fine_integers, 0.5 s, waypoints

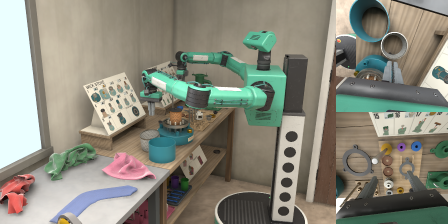R 565 -373 998, 0 0 -100, -14 -99 0, 79. L 648 242 988, -1 -4 -100, 98 -21 0, 4. Base. Camera 256 2037 1570, 16 -94 -30, -99 -17 0
56527,-37284,99780,-31329,2172,42,7882,64771,24245,98836,24285,19593,-510,400,0,0,0

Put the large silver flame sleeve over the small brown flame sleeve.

56585,-37261,99758,-31325,2173,49,7882,70485,25810,91638,23713,19135,-2344,2244,6,-2,2
